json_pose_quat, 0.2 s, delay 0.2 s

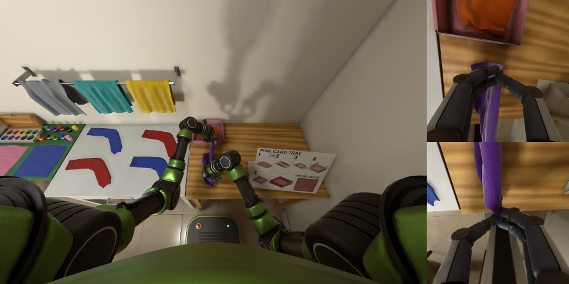R 359 6 181, 0 3 -100, 3 -100 -3, 0, tips 0 -5 141, 12 7 145, -12 6 144. L 613 16 181, 19 -20 -96, 3 -98 21, 0, tips 0 3 142, 12 -6 145, -12 -6 145. Base. Head 0 57. Camera 103 0 950, 54 0 -84, 0 -100 0
{"right": {"position": [0.359, 0.006, 0.181], "rotation": [0.013, -1.000, -0.017, 0.001], "gripper": 0.000, "thumb": [0.000, -0.005, 0.141], "index": [0.012, 0.007, 0.145], "middle": [-0.012, 0.006, 0.144]}, "left": {"position": [0.613, 0.016, 0.181], "rotation": [0.101, 0.990, 0.026, 0.095], "gripper": 0.000, "thumb": [0.000, 0.003, 0.142], "index": [0.012, -0.006, 0.145], "middle": [-0.012, -0.006, 0.145]}, "base": [0.000, 0.000, 0.000], "head": [-0.001, 1.002]}

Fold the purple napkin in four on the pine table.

{"right": {"position": [0.358, -0.024, 0.148], "rotation": [-0.025, -1.000, -0.018, -0.001], "thumb": [0.000, 0.006, 0.135], "index": [0.012, -0.003, 0.140], "middle": [-0.012, -0.004, 0.139]}, "left": {"position": [0.614, -0.015, 0.148], "rotation": [0.103, 0.988, 0.028, 0.110], "thumb": [0.000, -0.009, 0.135], "index": [0.012, 0.006, 0.139], "middle": [-0.012, 0.006, 0.139]}}
